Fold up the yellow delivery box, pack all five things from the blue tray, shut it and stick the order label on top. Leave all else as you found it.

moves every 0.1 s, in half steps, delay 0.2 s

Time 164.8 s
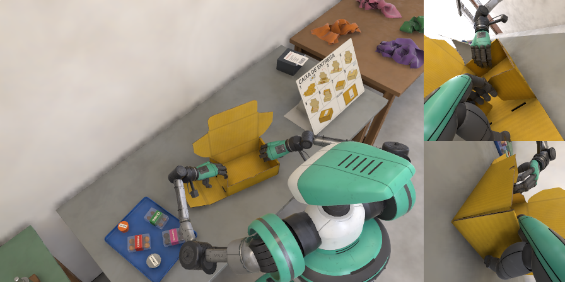C552 R538840491466584543410485459005t516535624i521555624m504557624r488558622l473561609e654796455 L482837458528595515416531456062t515492624i521414625m504414625r487414622l473415610e466803364

L445488475
L438472474
L430454472502500494500
L413462473509498484500
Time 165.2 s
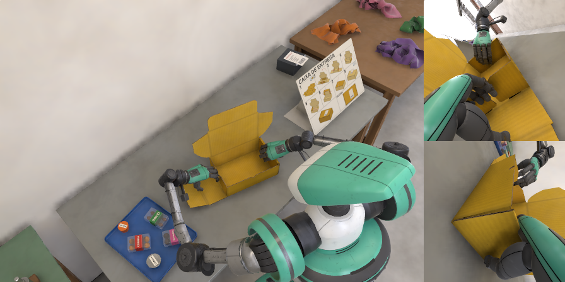C552 R538840491466584543410485459005t516535624i521555624m504557624r488558622l473561609e654796455 L471835453528595515416531456062t515492624i521414625m504414625r487414622l473415610e464801361

Rt500516494l500501500 L403484478512496476500
L427508488511498478500
L459528496509500484500
L489546504504504493500
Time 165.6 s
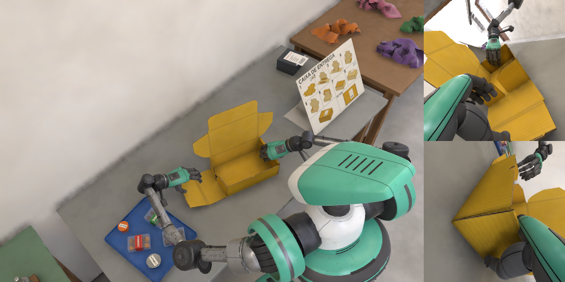C552 R538840491466583543410485459005t516535624i521555624m504557624r488558622l473561609e654796455 L456828448535592519419540457062t515492624i521414625m504414625r487414622l473415610e461796363

L508552506
L509536505499502502500
hold
hold
